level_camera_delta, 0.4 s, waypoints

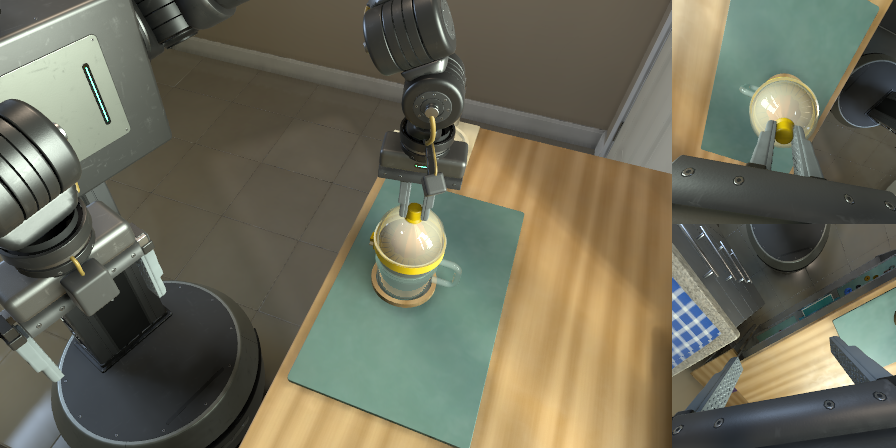R -229 456 266, 0 100 0, 63 0 77, 110. L 115 572 526, 0 100 0, -97 0 23, 21. Base. Camera 762, 0 76 66, 100 0 0

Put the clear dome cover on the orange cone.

R500500500 L500500500500500500516 B500500500
